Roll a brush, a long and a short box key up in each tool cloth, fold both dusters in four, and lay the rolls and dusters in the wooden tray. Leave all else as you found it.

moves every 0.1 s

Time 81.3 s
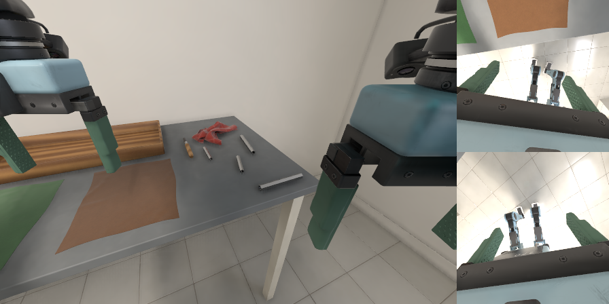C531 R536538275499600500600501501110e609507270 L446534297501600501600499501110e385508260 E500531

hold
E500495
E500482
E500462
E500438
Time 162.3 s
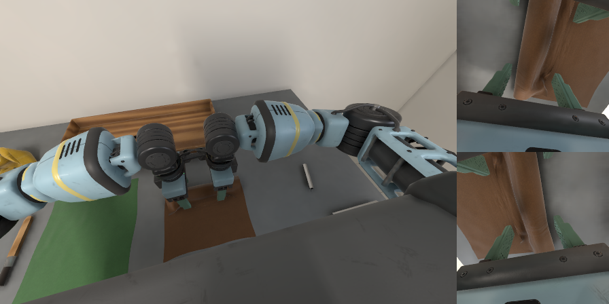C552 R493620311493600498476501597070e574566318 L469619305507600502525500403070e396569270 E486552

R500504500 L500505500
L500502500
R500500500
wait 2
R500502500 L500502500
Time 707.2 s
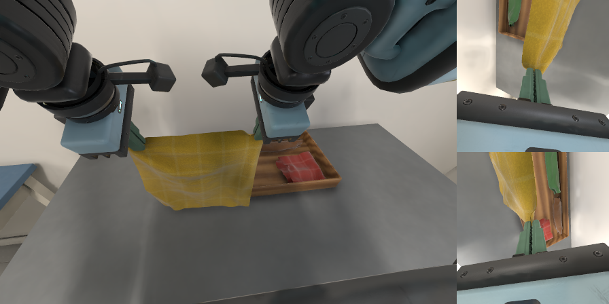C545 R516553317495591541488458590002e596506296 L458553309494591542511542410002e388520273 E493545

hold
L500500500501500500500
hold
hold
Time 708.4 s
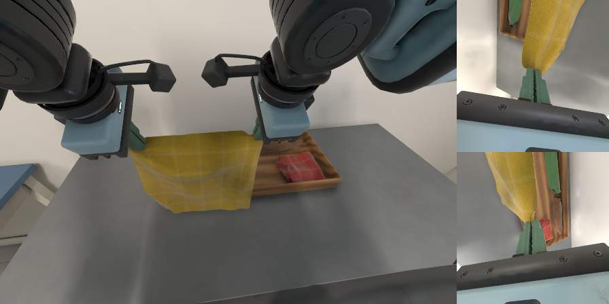C545 R516554317495591541488458590002e596506296 L458553309494590542511543410002e388520273 E493545

hold
hold
hold
hold
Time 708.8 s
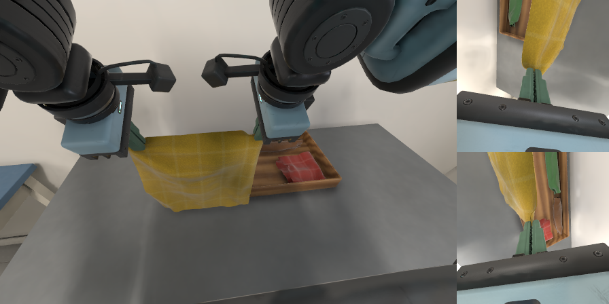C545 R516554317495591541488458590002e596506296 L458553309494590542511543410002e388520273 E493545

hold
hold
hold
hold
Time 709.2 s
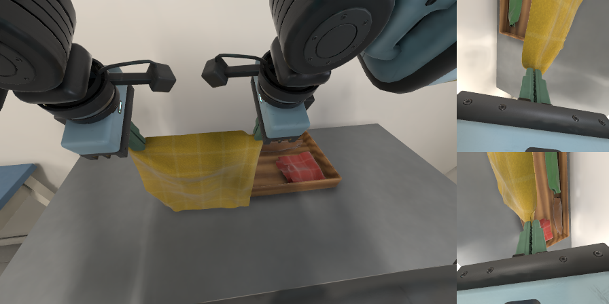C545 R516554317495591541488458590002e596506296 L458553309494590542511543410002e388520273 E493545

hold
hold
hold
hold
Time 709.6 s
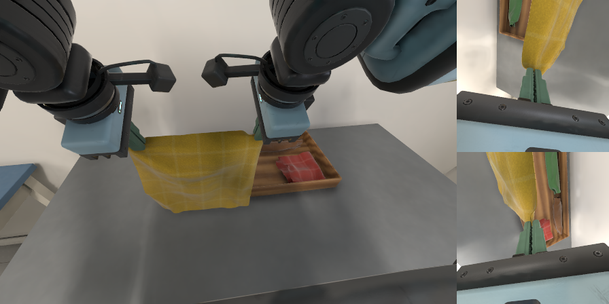C545 R516554317495591541488458590002e596506296 L458553309494590542511543410002e388520273 E493545

hold
hold
hold
hold
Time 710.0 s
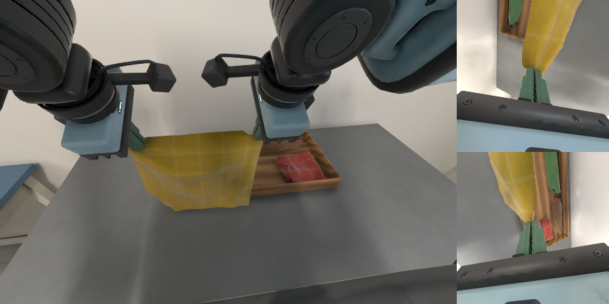C545 R516554317495591541488458590002e596506296 L458553309494590542511543410002e388520273 E493545

R500501499497500500500 L500500499496500500500
R500501498493500499500 L501501498492500499500
R501502498488500498500 L501502498488500498500
R501502497485500498500 L500502497486500498500
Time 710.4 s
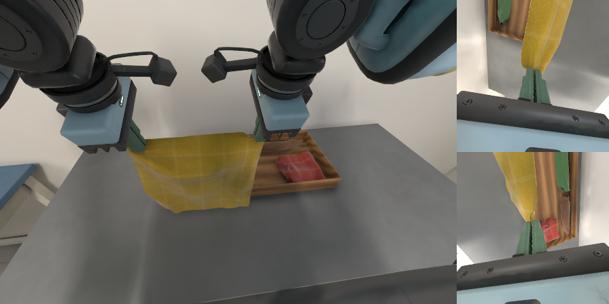C545 R516554316497596529487471595002e595508297 L459554308496595529512530405002e389521274 E493545

R501502497484500498500 L499502496484500498500
R501502496484500498500 L499501496484500498500e505495502
R501502496484500498500e495506505 L500501496484500498500e504490501
R502502496484500498500e494505505 L500500496484500498500e505495503
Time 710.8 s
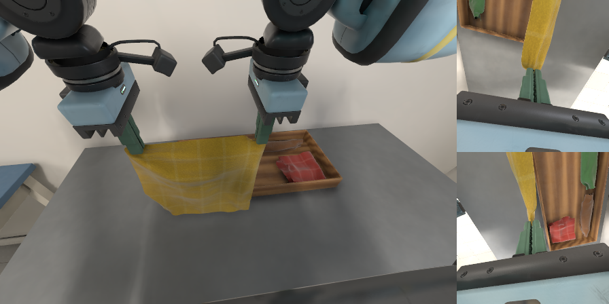C545 R516554314499600505487495599002e593510299 L459554306499600506513506401002e391519274 E493545

R501501496484500498500 L500500496484500498500e506497504
R501502496484500498500 L500502496484500498500e506495503
R501501497484500498500 L499501496484500498500e507498505
R501500497485501498500 L499499496484500498500e507498505
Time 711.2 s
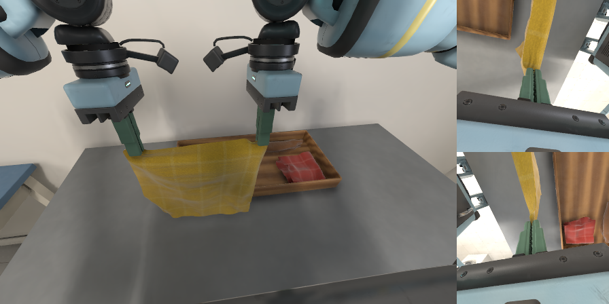C545 R517555312502598480487520597002e589513302 L458554305503598481513481403002e393518276 E493545

R501502497487500498500 L500501497487500499500e507498505
R501500498491500499500 L500499498491500499500e505495502
R501500498
R500500499499500500500
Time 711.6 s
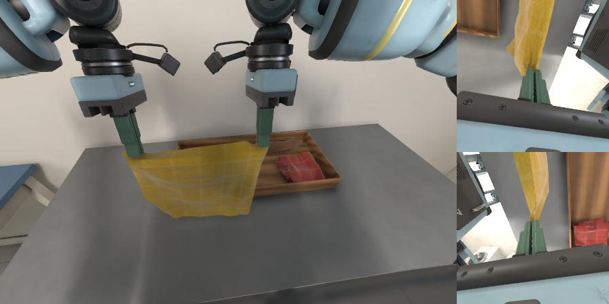C545 R517556312504595470488530594002e587516303 L458555304504595470512470405002e395518277 E493545

L500500500
hold
hold
hold
L500500500499500500500
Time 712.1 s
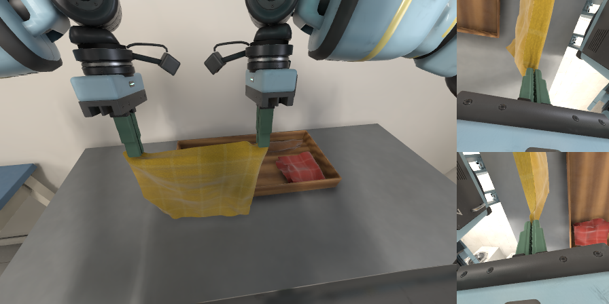C545 R517556312504595470488531594002e587516303 L458555304504595470512470405002e395518277 E493545

hold
L500500500
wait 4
R500502504501500500500 L499502504501500500500
R500504509502500500500 L498505508503500501500
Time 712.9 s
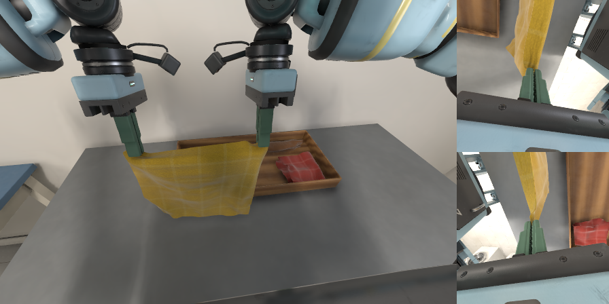C545 R517556312504595470488530595002e587516304 L458555305504595470512470405002e395518277 E493545

R500507514504500500500 L498508513504500501500
R499510516506500501500 L497510516505500501500
R500513511507500501500 L498513511506500501500
R501515503507500501500 L499515503507500501500
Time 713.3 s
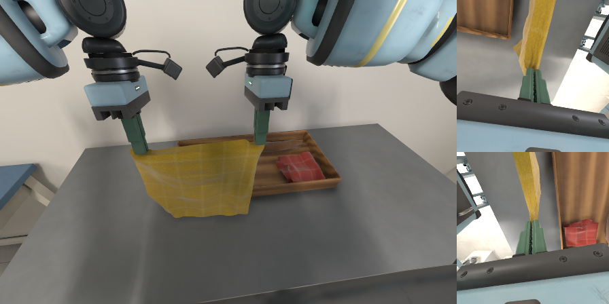C545 R517560318503597478487522597002e587518304 L457559310503597477513477403002e395520278 E493545

R501515494506500501500 L500515493506500501500
R502514488504500500500 L501514487504500500500e489501493
R502513485503500500500e508500498 L501513486503500500500
R502512485502500500500 L501512485503499500500
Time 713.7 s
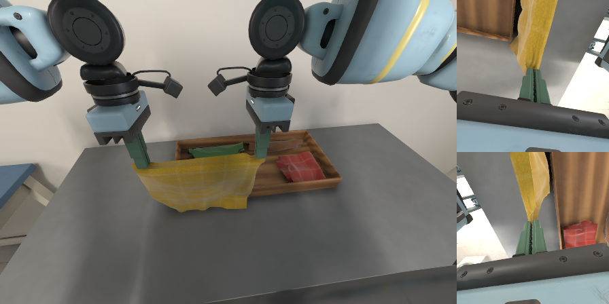C545 R518566313502599485487515598002e591518303 L458565306502599484513484402002e392520275 E493545

R502511486502500500500 L502511485
R502513485 L502513485501500500500
R502512485 L502512485
R502512485501500500500 L501512485
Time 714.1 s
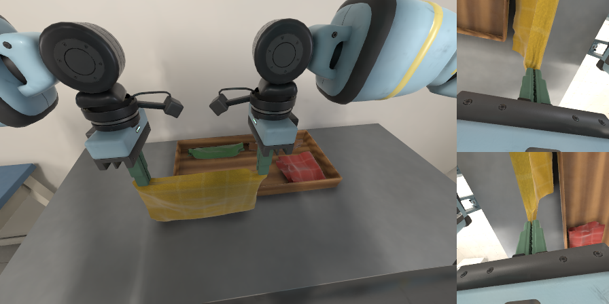C545 R519571307502599487487513598002e594520302 L459571299502599487513487402002e389522273 E493545

R502513485 L501512485
R502512485 L502512485501500500500
R502512485 L502512485
R503513485501500500500 L501512485
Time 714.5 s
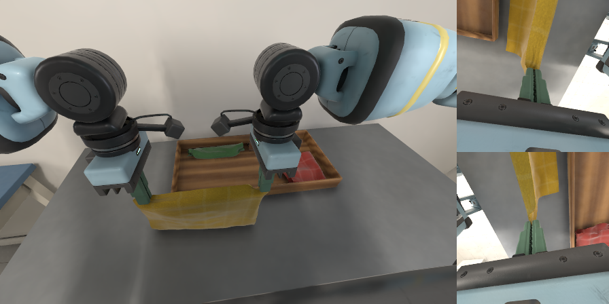C545 R519577300502599488487512598002e595522302 L460576292502599488513488402002e387524273 E493545

R503513485e505502499 L501512485
R502513485e504500499 L502513485
R501513485499500500500 L502514485
R502514485498500500500 L501514485498500500500
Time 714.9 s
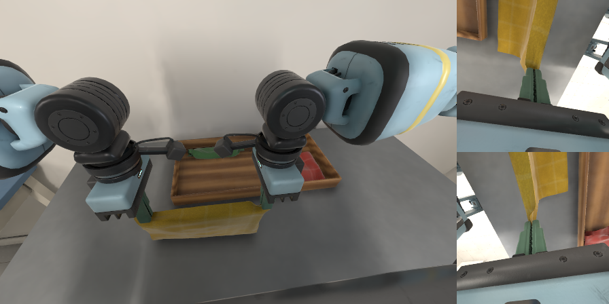C545 R520584294502599489487511599002e596523303 L460582286502599488513488402002e386526273 E493545

R502515486497500500500 L501515486
R502514487497500500500 L502514486498500500500
R502514486498500499500 L502514486497500500500
R502514485498500499500 L501514486497501500500
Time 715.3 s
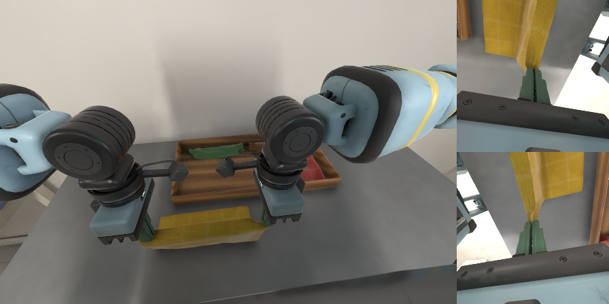C545 R521590288502599485487515598002e596527304 L461589280502599484513484402002e385530273 E493545

R502514486497500500500 L501514486498500500500e499504501
R502514486497500500500 L501514486498500499500
R502514486 L502513486497500500500
R502513487498500499500 L502513486497500500500
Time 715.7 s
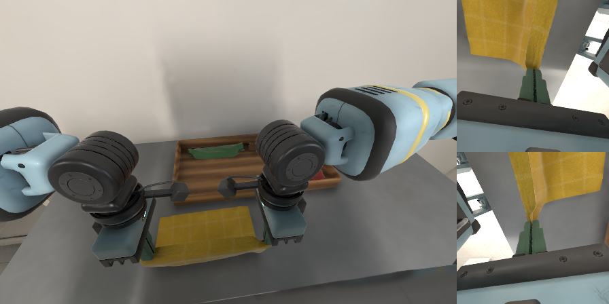C545 R522596281502598482487519597002e596531305 L462595274502598481513481403002e385532274 E493545

R502511489 L501511489
R501508492498500500500e499502501 L500508492499500500500
R500504496 L500504496
hold
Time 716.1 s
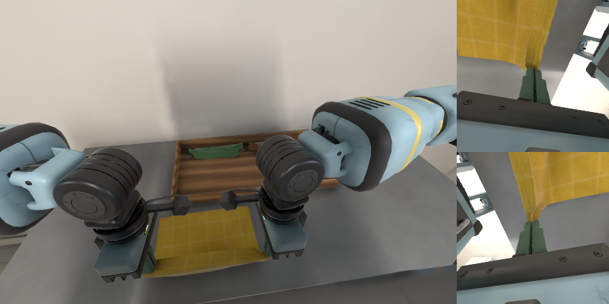C545 R522599278503598479488521597002e595532305 L462598270502598479513479403002e386535274 E493545

hold
L500500500
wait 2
R500501504 L499501503499500500500
R499502508499500500500 L498502507498500500500
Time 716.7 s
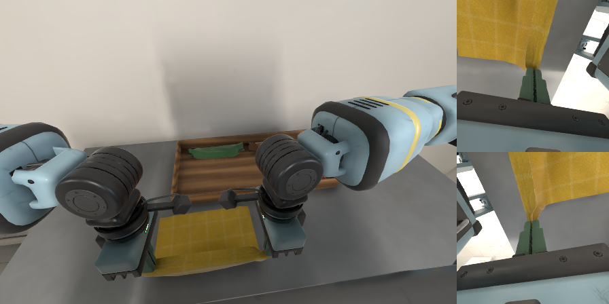C545 R522600279503598479487521597002e595532305 L462599271502598478513478403002e385535274 E493545

R497502512497500500500 L497503512497500499500
R496503516497500499500 L497503516497500499500
R496504517497500499500 L497504517497500500500
R496505517497500500500 L497505516497501500500
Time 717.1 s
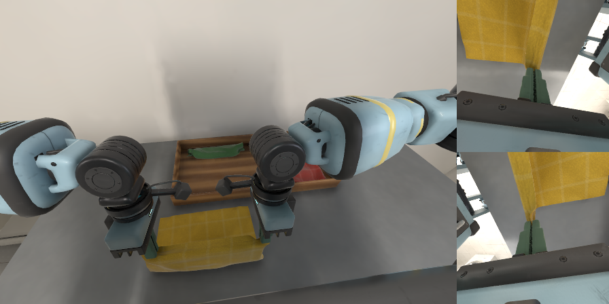C545 R521601285504597474488526596002e595535306 L461600277503596474513473404002e385537274 E493545

R497506517497500500500 L497506516497500499500e501502501
R497506516497500500500 L497507516498500499500
R497508515497500499500 L496508516498500500500
R497509515498500499500 L497509515497500500500
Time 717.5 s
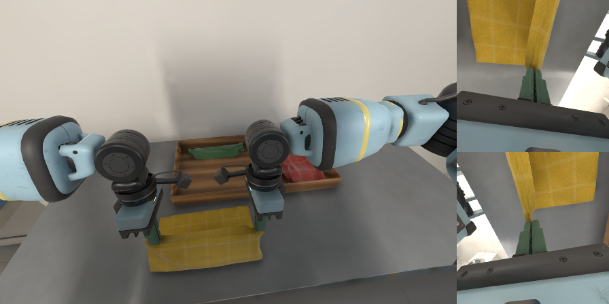C545 R519604292504595469488531594002e593538306 L459603284504595470512469406002e386539275 E493545

R496509515498500500500 L497509515497500500500
R497509515498500500500 L497509515498500500500
R497509515497500500500e492504503 L497510514498500500500
R497510515497500500500 L497510514497500500500
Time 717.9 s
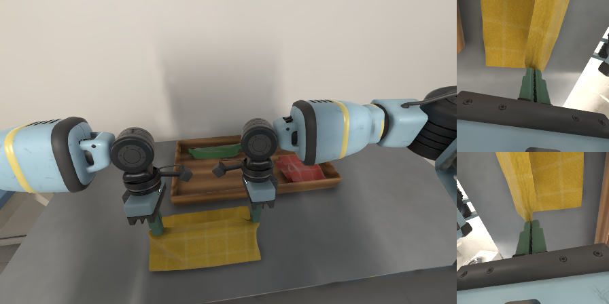C545 R518608299504594466488535593002e591540307 L458607291505594466512465407002e387542277 E493545

R497510515498500500500 L498510514497500500500
R498511514498500499500 L498511514498500500500
R498512513498500499500 L498513513498500500500
R497513512498500500500 L497513512498500499500
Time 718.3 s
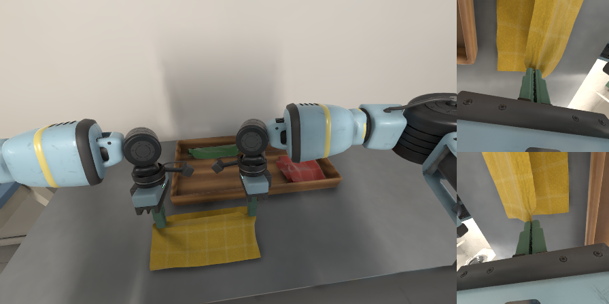C545 R517613305505593462488538592002e587544309 L457612297505592462512462408002e390545279 E493545

R497513512498500500500 L497513512498500499500
R498513512498500500500 L498513512498500500500e507504505
R498514511 L499514511
R499515510499500500500 L499514509499500500500
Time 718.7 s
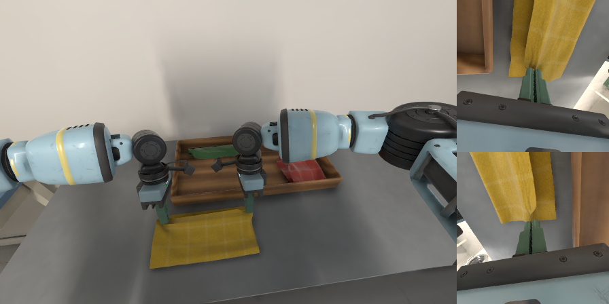C545 R516619310505592460488540591002e584548309 L456618302505591460512459409002e392548280 E493545

R499513507 L499513506
R499509504 L499510504
R499504502
R500502500 L500501500
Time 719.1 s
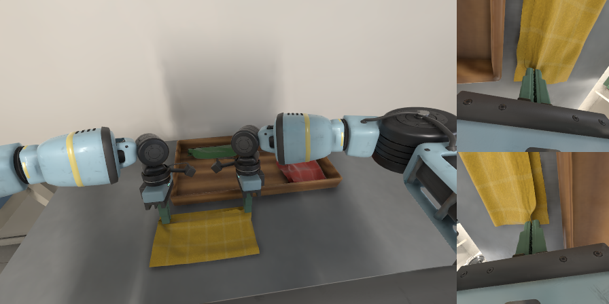C545 R515623312505591460488541591002e583551310 L456622303506591459512459410002e394551281 E493545

hold
hold
R500500500500500500516 L500500500500500500516
hold
hold
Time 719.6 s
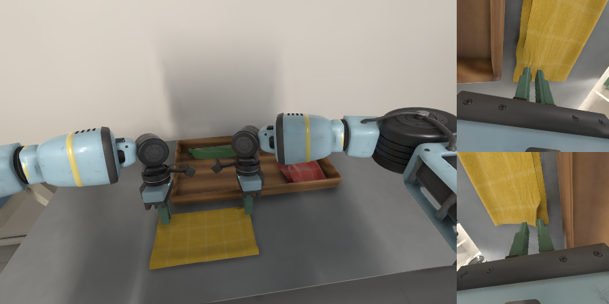C545 R515623311505591460488541591018e583551310 L456622303506591459512459410017e394551281 E493545

hold
hold
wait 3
R500497503 L499498504
R500495507 L498495507
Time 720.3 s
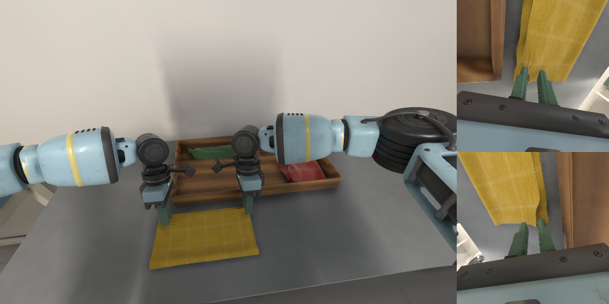C545 R515622312505591460488541591018e583551310 L455621304506591459512459410018e394551281 E493545

R500491510501500500500e497491501 L497490509501501500500
R501487510502500500500 L496487510502503500500
R502483508503500500500 L496484508503505500500
R503484505504500500500 L497484505504506501500
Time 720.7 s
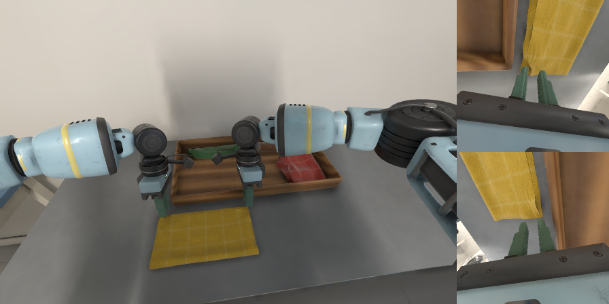C545 R516617316505592462488538592018e583547310 L454616308504592462508461408018e394548282 E493545

R502486503504500501500 L498486503504506501500
R501490502503500501500 L498490501503504500500
R501494501 L499495501502502500500
hold
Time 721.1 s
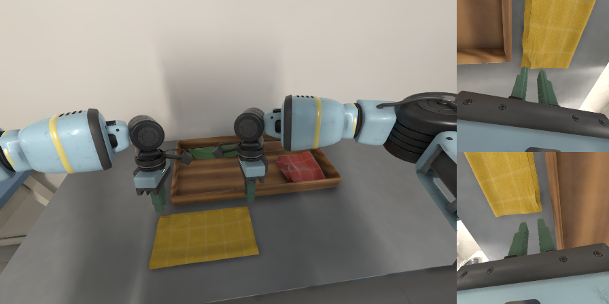C545 R516612317504594466488534593018e585544309 L453612308501594466502466406018e393545281 E493545

L500500500
hold
L500500499500501500522
R503499499501500500500 L500500498501504499500
R507497498502500500500 L500500497502507499500
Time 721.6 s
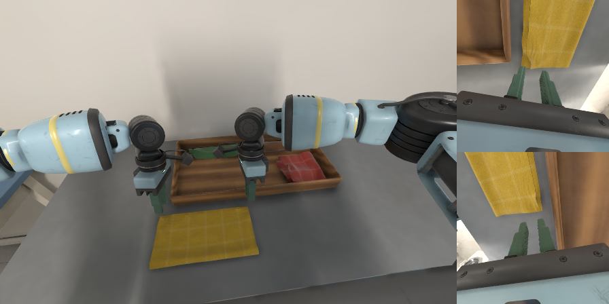C545 R517612317504594467488534593018e586544309 L453611308500594467499467406033e393545281 E493545

R512495498503500500500 L500500495503511499500e499495499
R516495497504500500500 L500499493504516498500
R517494496504500500500 L499499492504517498500
R517494496504500500500 L500500492504517498500
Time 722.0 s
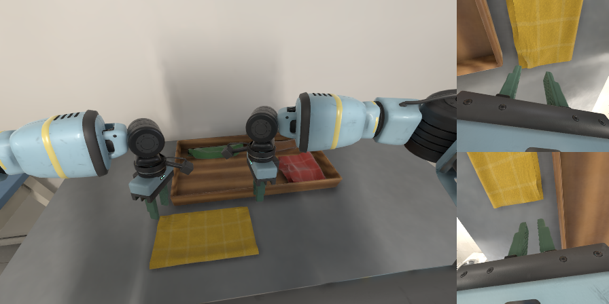C545 R523610316504596472488528595018e593541307 L453612305496596472479472406040e392544280 E493545

R516493496504500501500 L500500493505517498500
R516493496504500501500 L500500493505517498500
R517493496504500500500e518491491 L500500493504517498500
R517494496504500500500 L500501493504517498500
